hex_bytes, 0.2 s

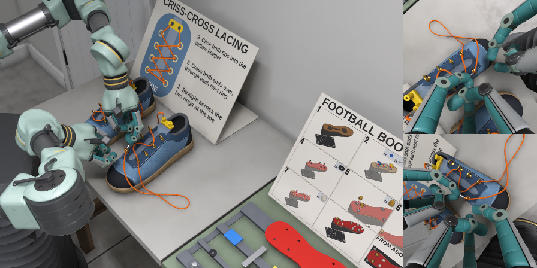R -230 895 864, 51 72 47, -49 69 -53, 17, tips 0 23 114, 11 7 146, -12 6 147. L -189 898 903, 12 94 -31, -81 -9 -58, 12, tips 0 -28 102, 5 -4 145, -5 -4 145. Base. Camera 1000, 0 70 72, 100 0 0

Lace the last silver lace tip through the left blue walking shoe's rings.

800800800800800800E068008008008008008008008008007D87D07AE85083F7BBD79800800800800800800800800800800800800
